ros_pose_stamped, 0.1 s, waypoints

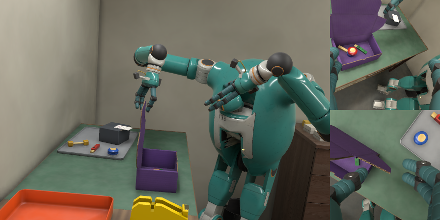R 446 -251 246, 26 -1 -96, -27 -96 -7, 51, tips 0 -34 145, 12 33 146, -12 33 146. L 450 107 363, -8 -84 -54, -92 -15 36, 126, tips 0 75 145, 12 -74 147, -12 -74 147. Base. Camera 1415 684 548, -74 -63 -22, -66 75 8
right_pose: {position: {x: 0.4462, y: -0.2506, z: 0.2459}, orientation: {x: -0.982, y: 0.137, z: -0.131, w: 0.015}}
right_gripper: {position: 0.0505}
right_thumb: {thumb_x: 0.0000, thumb_y: -0.0342, thumb_z: 0.1452}
right_index: {index_x: 0.0115, index_y: 0.0334, index_z: 0.1465}
right_middle: {middle_x: -0.0115, middle_y: 0.0335, middle_z: 0.1465}
left_pose: {position: {x: 0.4501, y: 0.1069, z: 0.3631}, orientation: {x: 0.719, y: -0.503, z: 0.235, w: 0.418}}
left_gripper: {position: 0.1261}
left_thumb: {thumb_x: 0.0000, thumb_y: 0.0751, thumb_z: 0.1454}
left_index: {index_x: 0.0115, index_y: -0.0741, index_z: 0.1465}
left_middle: {middle_x: -0.0115, middle_y: -0.0741, middle_z: 0.1465}
base: {forward: 0.0000, left: 0.0000, turn_left: 0.000}

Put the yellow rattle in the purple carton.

right_pose: {position: {x: 0.4549, y: -0.3361, z: 0.2259}, orientation: {x: -0.979, y: 0.136, z: -0.153, w: -0.007}}
right_gripper: {position: 0.0459}
right_thumb: {thumb_x: 0.0000, thumb_y: -0.0322, thumb_z: 0.1454}
right_index: {index_x: 0.0115, index_y: 0.0314, index_z: 0.1465}
right_middle: {middle_x: -0.0115, middle_y: 0.0315, middle_z: 0.1465}
left_pose: {position: {x: 0.4505, y: 0.1073, z: 0.3630}, orientation: {x: 0.719, y: -0.501, z: 0.237, w: 0.418}}
base: {forward: 0.0007, left: 0.0004, turn_left: 0.000}
